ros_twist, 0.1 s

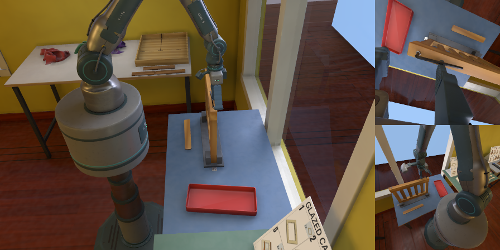R 483 100 358, 1 -1 -100, -5 100 -1, 90. Camera 382 -1001 1119, -2 77 -64, 100 -2 -6

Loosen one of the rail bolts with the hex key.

twist: {linear: {x: -0.193, y: -0.076, z: 0.000}, angular: {x: 0.04, y: -0.01, z: -0.47}}
gripper: {position: 0.090}
